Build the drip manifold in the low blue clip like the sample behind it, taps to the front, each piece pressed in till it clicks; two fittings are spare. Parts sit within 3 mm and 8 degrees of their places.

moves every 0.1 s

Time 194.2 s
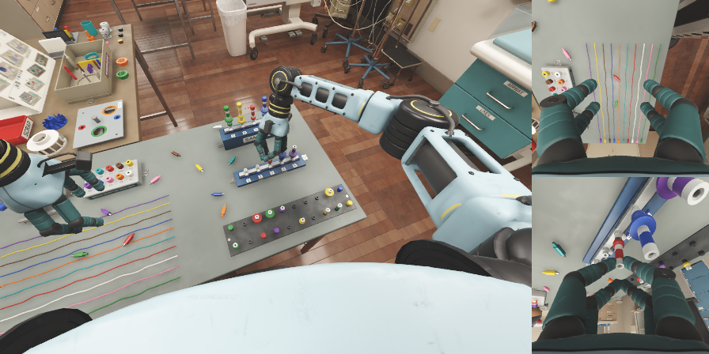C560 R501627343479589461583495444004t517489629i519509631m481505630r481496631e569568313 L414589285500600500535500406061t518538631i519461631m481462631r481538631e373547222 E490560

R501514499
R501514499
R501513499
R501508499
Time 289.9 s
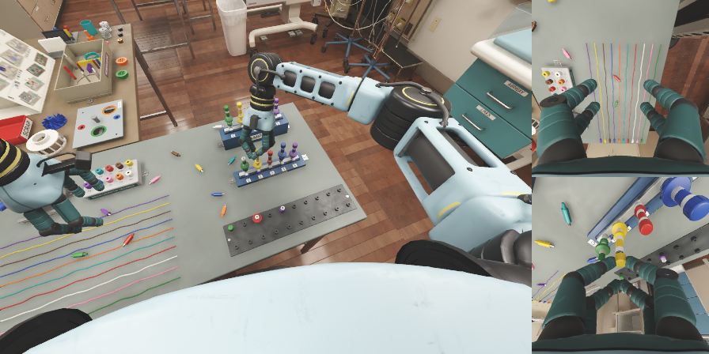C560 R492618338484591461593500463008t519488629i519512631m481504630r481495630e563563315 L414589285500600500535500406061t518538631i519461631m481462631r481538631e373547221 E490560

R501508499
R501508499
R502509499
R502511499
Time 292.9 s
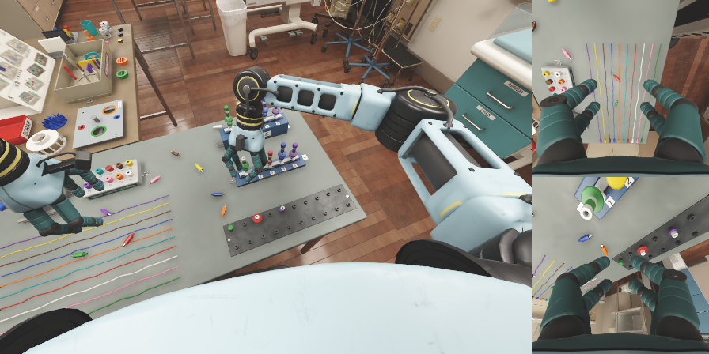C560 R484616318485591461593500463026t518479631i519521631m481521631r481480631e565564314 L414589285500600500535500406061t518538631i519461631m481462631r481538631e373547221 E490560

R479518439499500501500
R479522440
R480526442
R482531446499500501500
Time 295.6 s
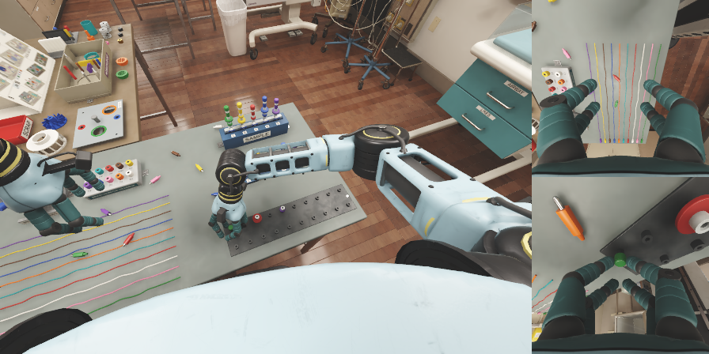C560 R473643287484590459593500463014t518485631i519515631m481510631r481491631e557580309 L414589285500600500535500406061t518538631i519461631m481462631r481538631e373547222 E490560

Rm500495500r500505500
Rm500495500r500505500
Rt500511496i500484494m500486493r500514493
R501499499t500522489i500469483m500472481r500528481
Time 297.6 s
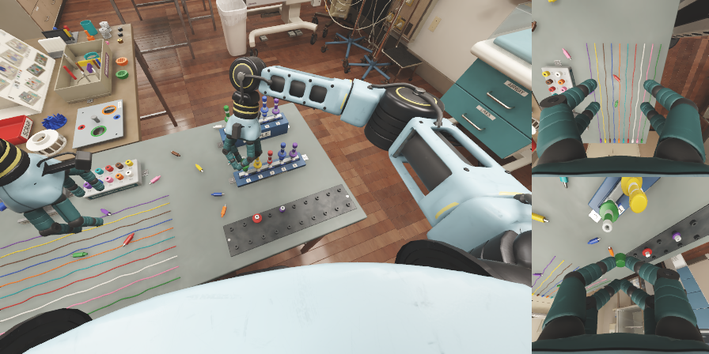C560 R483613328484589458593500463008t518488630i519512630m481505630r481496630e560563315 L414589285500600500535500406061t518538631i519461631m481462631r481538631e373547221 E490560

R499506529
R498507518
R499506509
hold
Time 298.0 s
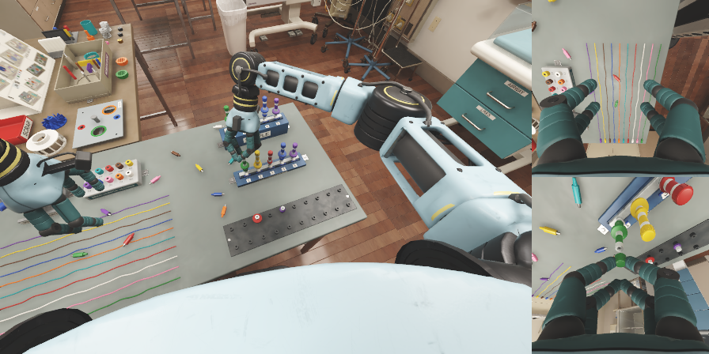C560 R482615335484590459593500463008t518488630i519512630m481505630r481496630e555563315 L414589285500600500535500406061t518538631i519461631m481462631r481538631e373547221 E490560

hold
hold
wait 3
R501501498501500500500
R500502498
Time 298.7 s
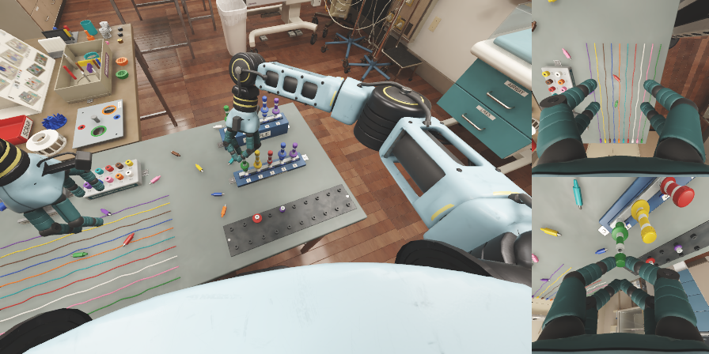C560 R482616335484590460593500463008t518488630i519512630m481505630r481496630e555563315 L414589285500600500535500406061t518538631i519461631m481462631r481538631e373547221 E490560

R500504498
R501505498501500500500
R501506498
R502507499
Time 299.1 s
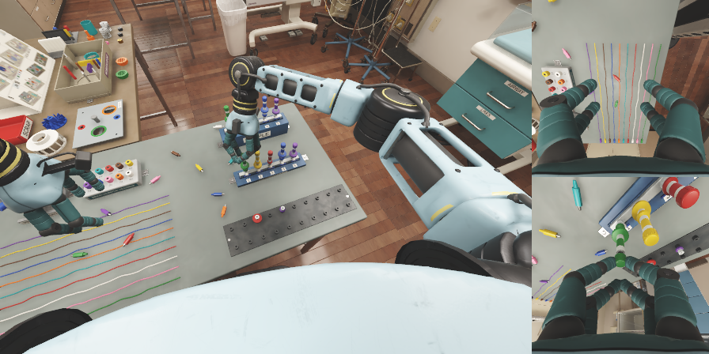C560 R481618334484590460593500463008t518488630i519512630m481505630r481496630e555564315 L414589285500600500535500406061t518538631i519461631m481462631r481538631e373547221 E490560

R501507499
R501508499t500525486i500461472
R501508499
R501509499
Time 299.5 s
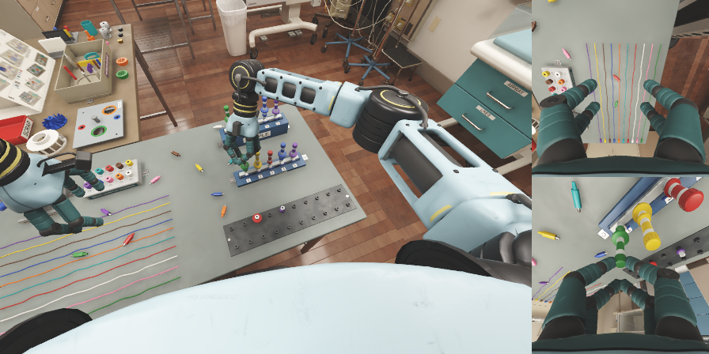C560 R481619335484591461593500463008t518488630i519512630m481505630r481496630e555564315 L414589285500600500535500406061t518538631i519461631m481462631r481538631e373547222 E490560

R501512499
R501513499
Rt500526485i500462473
hold
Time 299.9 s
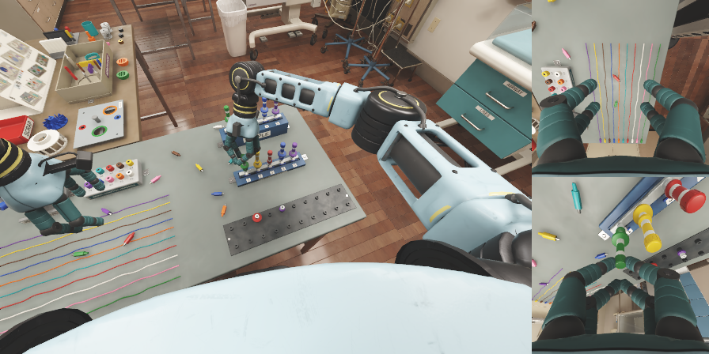C560 R481620336484591462593501463008t518489629i519512630m481505630r481496630e554565316 L414589285500600500535500406061t518538631i519461631m481462631r481538631e373547223 E490560

R502508499
R502505499
R502502499
R502500499
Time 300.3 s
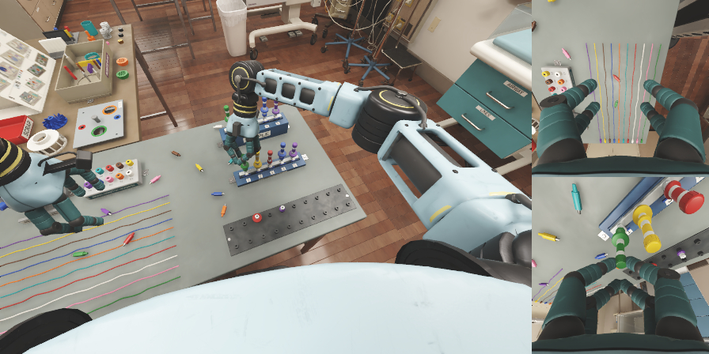C560 R481620335484591461593500463008t518489629i519513630m481505630r481496630e554565315 L414589285500600500535500406061t518538631i519461631m481462631r481538631e373547222 E490560

hold
hold
hold
R501501498
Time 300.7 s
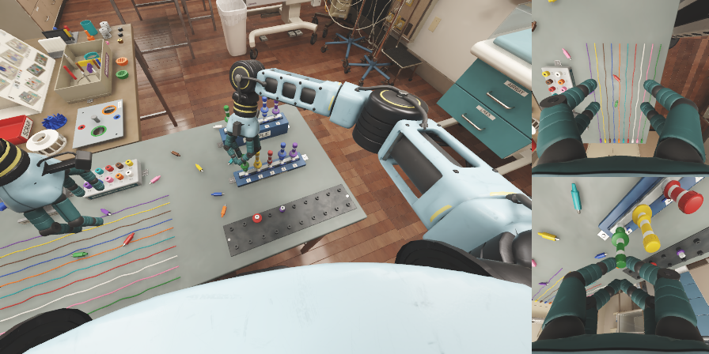C560 R482620335484591461593500463008t518489629i519513630m481505630r481496630e555564315 L414589285500600500535500406061t518538631i519461631m481462631r481538631e373547222 E490560

R501501498
hold
hold
Rt500513494i500478489m500480488r500520488
R501499499t499500500i500499500m500501500r500501500
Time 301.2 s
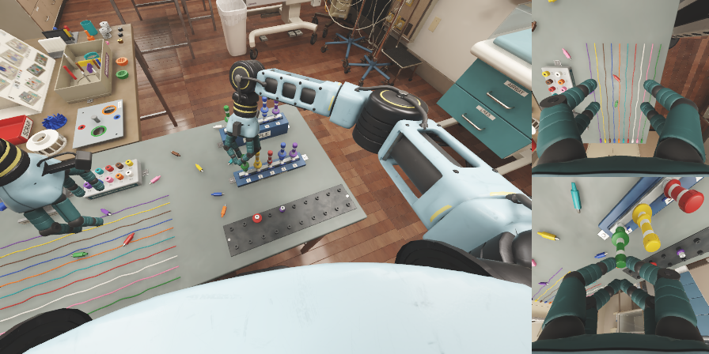C560 R481620335484591461593500463009t518488629i519513630m481505630r481495630e555565315 L414589285500600500535500406061t518538631i519461631m481462631r481538631e373547222 E490560

R501497499t500498500i500502500m500502500r500498500
R501493499t500496500i500504500m500504500r500496500
R502483499t501489500i500510500m500514500r500484500
R504473500500502500500t501475501i500523500m500526500r500473500
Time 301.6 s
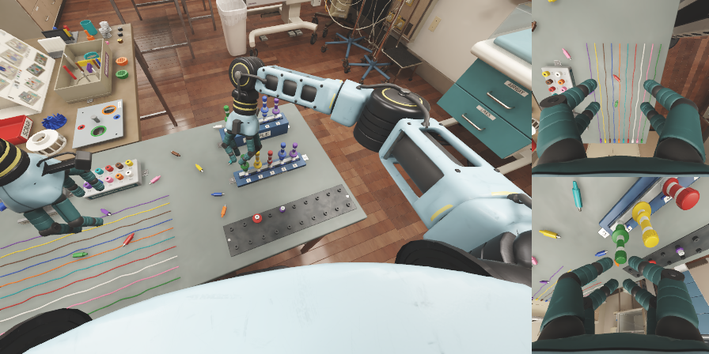C560 R482617335484590461593500463025t518480630i519521631m481515631r481485631e555564315 L414589285500600500535500406061t518538631i519461631m481462631r481538631e373547221 E490560

R513465505500505500500t501479501i500520500m500526500r500473500
R524462512499508500500m500519500
R537465520499511501500
R548472526499512500500i500502500
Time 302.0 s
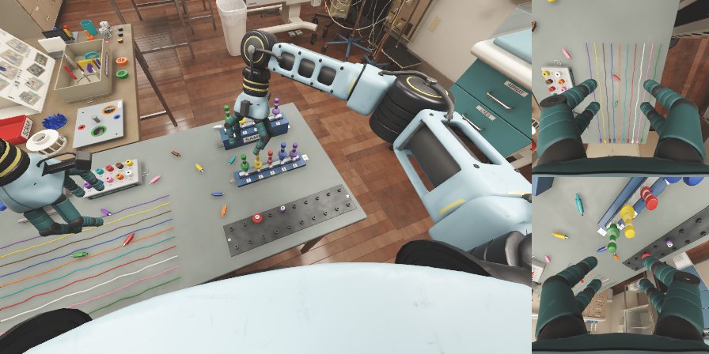C560 R489605339480590462589500455059t519462631i519537631m481537631r481463631e561559316 L414589285501600500535500406061t518538631i519461631m481462631r481538631e373547221 E490560

R554479530499512500500r500498500
R557484532500512500500
R558489532500511500500
R558492532500510500500
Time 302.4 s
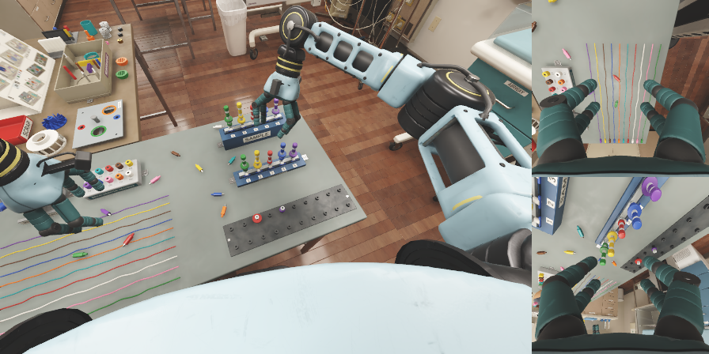C560 R507600350475590465582500443060t519462631i519538631m481538631r481462631e573557314 L414589285500600500535500406061t518538631i519461631m481462631r481538631e373547221 E490560

R559495532499510500500
R559496532500510500500
R558497532500509500500
R556498530500509500500
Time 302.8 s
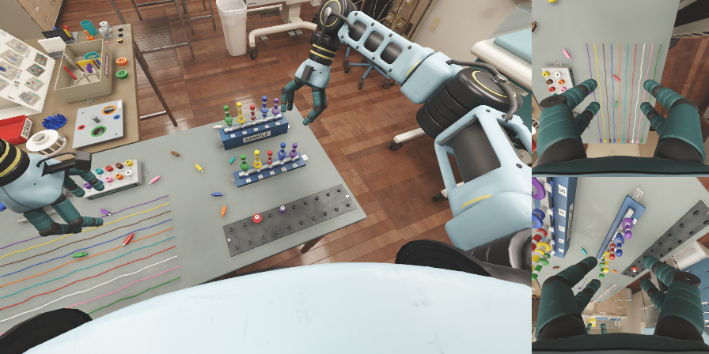C560 R525599360471590467576500435060t519462631i519538631m481538631r481462631e579555312 L414589285500600500535500406061t518538631i519461631m481462631r481538631e373547221 E490560

R550499527500508500500
R544499523500507500500
R535500518
R526500513500503499500
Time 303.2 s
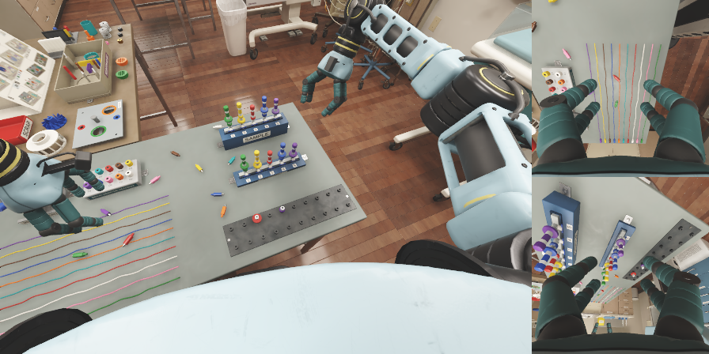C560 R539599368468589469571500429060t519462631i519538631m481538631r481462631e580554312 L414589285500600500535500406061t518538631i519461631m481462631r481538631e373547221 E490560

R516500508
hold
hold
hold
hold
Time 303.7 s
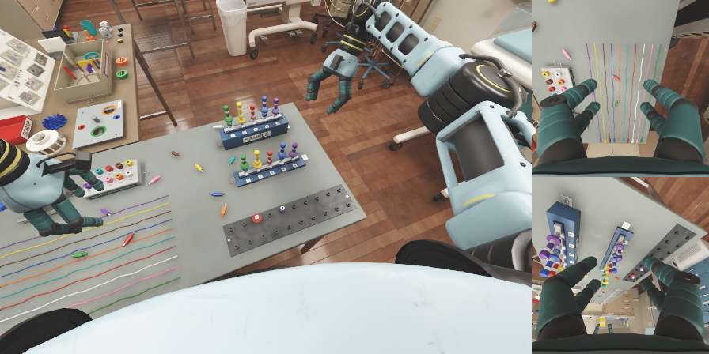C560 R542599370468590469570500429060t519462631i519538631m481538631r481462631e579553313 L414589285500600500535500406061t518538631i519461631m481462631r481538631e373547221 E490560

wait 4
R500499498
R499499498
hold
hold
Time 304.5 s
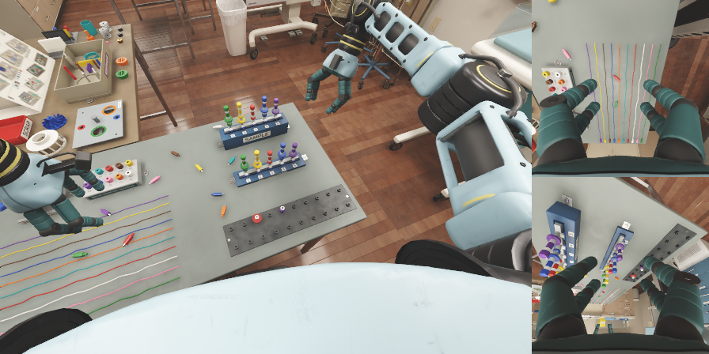C560 R541599370469590469570500429060t519462631i519538631m481538631r481462631e579553313 L414589285500600500535500406061t518538631i519461631m481462631r481538631e373547221 E490560

hold
hold
hold
hold
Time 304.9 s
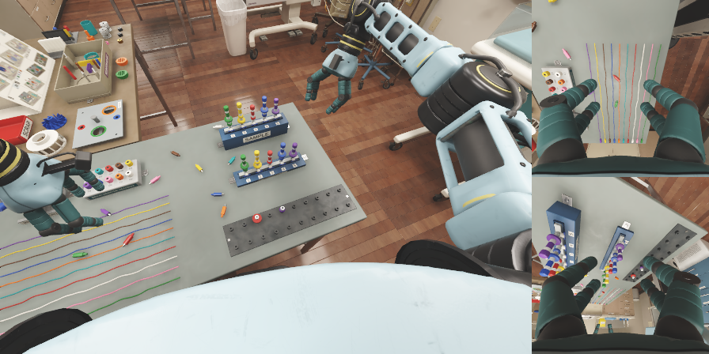C560 R541599370469590469570500429060t519462631i519538631m481538631r481462631e579553313 L414589285500600500535500406061t518538631i519461631m481462631r481538631e373547221 E490560

hold
hold
hold
hold
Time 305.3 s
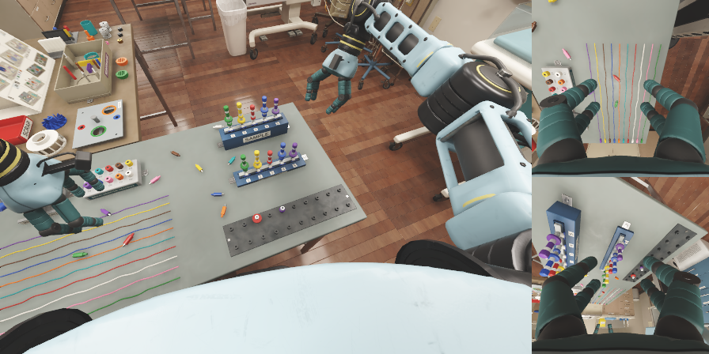C560 R541599370469590469570500429060t519462631i519538631m481538631r481462631e579553313 L414589285500600500535500406061t518538631i519461631m481462631r481538631e373547221 E490560

done
